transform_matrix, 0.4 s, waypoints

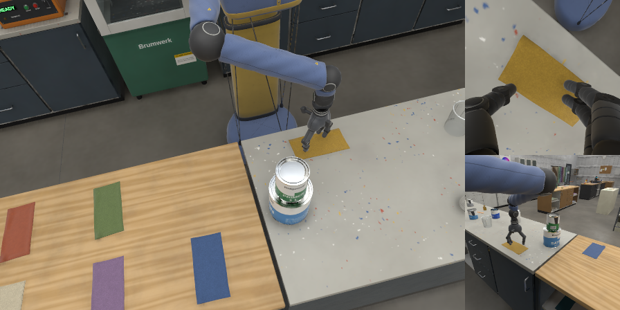R 745 48 54, 0 -1 -100, -54 84 -1, 89, tips 0 -62 177, 15 50 178, -15 50 178. Camera 1514 -382 1210, -56 5 -83, 22 97 -9
matrix: -0.843 -0.538 0.002 0.745 -0.538 0.843 -0.009 0.048 0.003 -0.008 -1.000 0.054; gripper: 0.089; thumb: 0.000 -0.062 0.177; index: 0.015 0.050 0.178; middle: -0.015 0.050 0.178

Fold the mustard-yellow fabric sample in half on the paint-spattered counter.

matrix: -0.648 -0.762 0.002 0.750 -0.762 0.648 -0.007 0.033 0.004 -0.006 -1.000 0.056; gripper: 0.066; thumb: 0.000 -0.046 0.177; index: 0.015 0.040 0.178; middle: -0.015 0.041 0.178
